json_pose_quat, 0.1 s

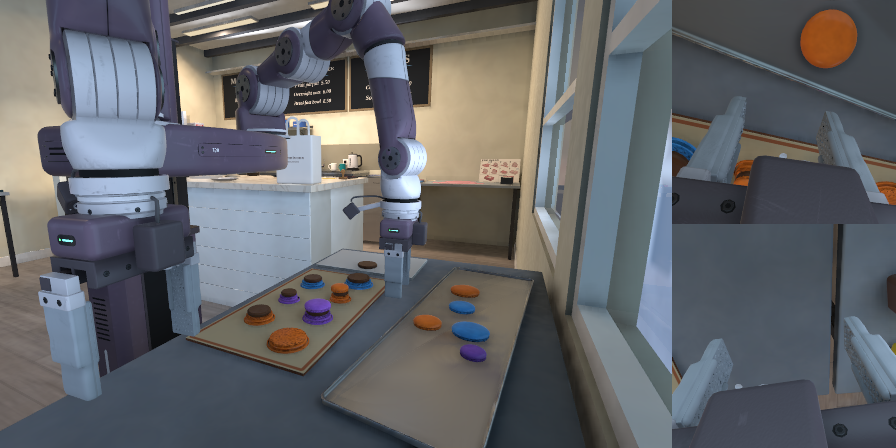R 286 -374 120, 1 0 -100, 0 -100 0, 94. L 433 27 61, -1 0 -100, 0 -100 0, 60. Base. Camera 554 -580 285, -36 91 -18, 93 37 0
{"right": {"position": [0.286, -0.374, 0.120], "rotation": [0.002, 1.000, 0.002, 0.005], "gripper": 0.094}, "left": {"position": [0.433, 0.027, 0.061], "rotation": [0.002, 1.000, 0.001, -0.004], "gripper": 0.060}, "base": [0.000, 0.000, 0.000]}

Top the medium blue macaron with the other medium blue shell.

{"right": {"position": [0.285, -0.374, 0.120], "rotation": [0.001, 1.000, 0.002, 0.005]}, "left": {"position": [0.481, 0.051, 0.058], "rotation": [0.000, 1.000, 0.001, -0.001]}}
